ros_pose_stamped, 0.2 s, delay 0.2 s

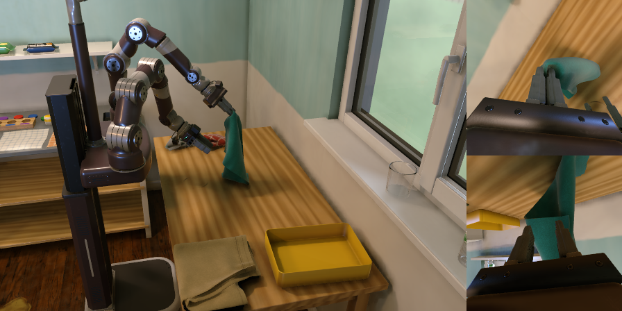R 402 53 203, 73 -33 -60, 39 92 -3, 38. L 504 57 367, 68 -20 -71, -71 -44 -55, 6. Base. Camera 124 -1555 1074, 21 85 -49, 97 -23 1
right_pose: {position: {x: 0.4021, y: 0.0527, z: 0.2030}, orientation: {x: 0.170, y: 0.878, z: -0.103, w: 0.436}}
right_gripper: {position: 0.0385}
left_pose: {position: {x: 0.5040, y: 0.0571, z: 0.3665}, orientation: {x: -0.767, y: 0.515, z: -0.365, w: 0.113}}
left_gripper: {position: 0.0062}
base: {forward: 0.0000, left: 0.0000, turn_left: 0.000}

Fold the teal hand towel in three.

right_pose: {position: {x: 0.4062, y: 0.0890, z: 0.2006}, orientation: {x: 0.245, y: 0.835, z: -0.155, w: 0.469}}
left_pose: {position: {x: 0.5038, y: 0.0564, z: 0.3668}, orientation: {x: -0.767, y: 0.515, z: -0.366, w: 0.113}}
left_gripper: {position: 0.0075}
base: {forward: 0.0001, left: 0.0001, turn_left: 0.000}
